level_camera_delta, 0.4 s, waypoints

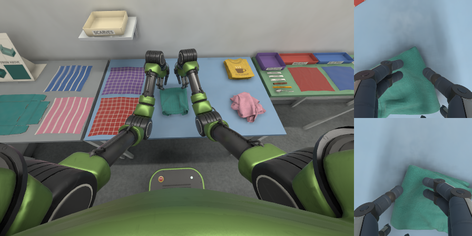R 32 632 599, 6 99 -10, 48 -12 -87, 34, tips 0 -26 146, 12 25 147, -12 25 147. L -91 632 589, -5 99 -11, 41 12 91, 34, tips 0 26 145, 12 -25 146, -12 -25 146. Base. Camera 1464, 0 88 47, 100 0 0

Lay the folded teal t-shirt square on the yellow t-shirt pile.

R498547502499500500499t500500500i500500500m500500500 L501548502499500500501t500500500i500500500m500500500 B500500500
